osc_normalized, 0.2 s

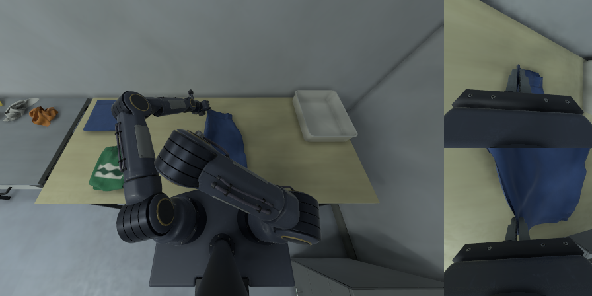R 329 87 86, 0 -27 -96, 0 -96 27, 4. L 713 88 81, 55 -41 -73, 0 -87 49, 5. Base. Head 0 62. Camera 38 2 813, 47 0 -88, 0 -100 0

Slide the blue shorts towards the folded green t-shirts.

[-0.003, 0.121, -0.102, -0.046, 0.001, 0.001, 1.00, 0.004, 0.118, -0.091, -0.048, 0.003, 0.000, 1.00, 0.000, 0.000, 0.000, 0.000, 0.000]
